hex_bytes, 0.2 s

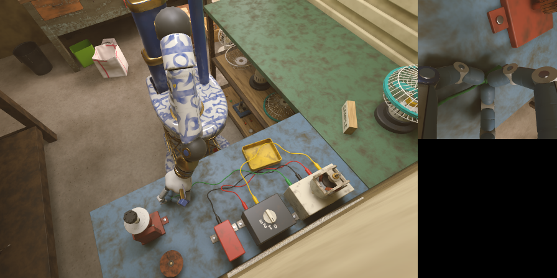R -187 768 206, -43 83 -36, -87 -27 41, 7, tips 0 -13 132, 8 4 130, -10 7 133. Base. Camera 775, -6 86 50, 100 7 0

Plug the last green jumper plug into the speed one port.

83D821798800800800FFF80080080081181381A80C7FD7F6800800800
